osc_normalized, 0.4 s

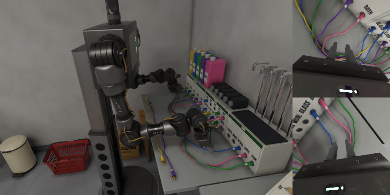R 518 -231 94, 42 3 -91, -23 -96 -13, 26. L 400 276 121, 39 16 -91, 63 -77 13, 26. Base. Camera 293 -913 745, -11 88 -46, 99 9 -6

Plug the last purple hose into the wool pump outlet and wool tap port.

[-0.522, -0.220, -0.046, 0.053, -0.003, -0.609, 0.52, -0.630, 0.226, -0.147, -0.061, -0.025, 0.603, 0.52, 0.000, 0.000, 0.000]
